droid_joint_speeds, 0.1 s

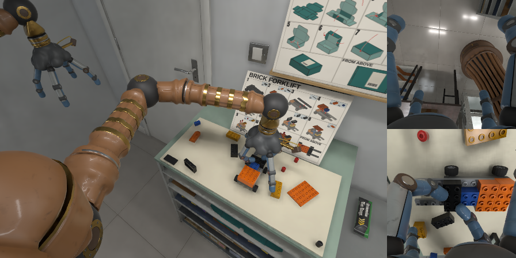R joints 18 86 96 104 95 86 -24, 314 -777 66, 0 2 -100, 14 99 2, 26, tips 0 -22 161, 132 0 168, 0 24 161, -132 0 168. L joints 3 104 -85 63 -80 101 -28, 744 -118 335, 0 0 -100, 0 -100 0, 195, tips 0 110 179, 110 0 179, 0 -110 179, -110 0 179. Torso joints 308. Base. Camera -73 -448 748, 69 -14 -71, -29 -95 -9

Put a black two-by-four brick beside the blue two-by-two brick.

[0.00, 0.00, 0.00, 0.00, 0.00, 0.00, 0.00, 0.94, 0.000, 0.000, 0.000, 0.000, 0.000, 0.000, 0.000, 0.000, 0.000, 0.000, 0.000, 0.000, 0.00, 0.00, 0.00, 0.00, 0.00, 0.00, 0.00, 0.00, 0.000, 0.000, 0.000, 0.000, 0.000, 0.000, 0.000, 0.000, 0.000, 0.000, 0.000, 0.000, 0.000, 0.000, 0.000, 0.00]
